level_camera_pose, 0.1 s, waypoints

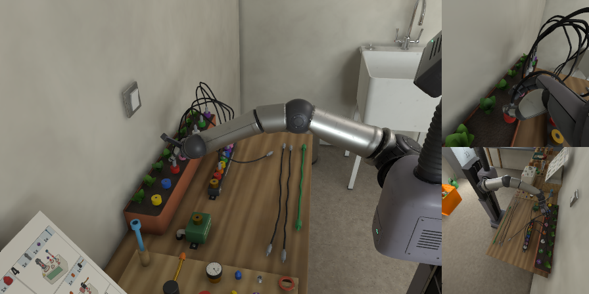R -193 646 924, -65 74 18, 26 -1 96, 22, tips 12 22 105, 20 57 105, 5 56 105, -8 33 55. Base. Camera 808, -3 56 83, 100 5 0
R452661481435574518526499596022t500500500i500500500m500500500r500500500 B500500500

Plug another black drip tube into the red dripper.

R452662481441579517527500596021i500499500m500501500r500501500
